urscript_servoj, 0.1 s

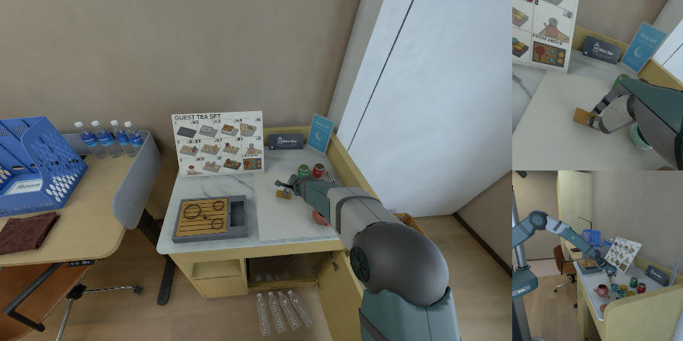R joints -63 44 86 8 32, 352 634 49, -22 27 -94, 79 62 0, 0, tips 15 36 124, 17 50 125, 7 44 72. Torso joints 630. Base. Head 60 45. Camera -19 244 695, 35 62 -70, 87 -50 0
servoj([-1.0958, 0.7721, 1.5020, 0.1464, 0.5526])
rq_move(255)
set_thumb([0.015, 0.036, 0.124])
set_index([0.017, 0.050, 0.125])
set_middle([0.007, 0.044, 0.072])
set_torso([0.630])
set_base([0.000, 0.000, 0.0000])
set_head([1.0491, 0.7786])

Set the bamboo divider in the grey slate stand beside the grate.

servoj([-1.1255, 0.7258, 1.5383, 0.1476, 0.5538])
set_thumb([0.016, 0.042, 0.122])
set_index([0.019, 0.043, 0.123])
set_middle([0.007, 0.044, 0.069])
set_base([0.000, 0.000, 0.0005])
set_head([1.0467, 0.7789])
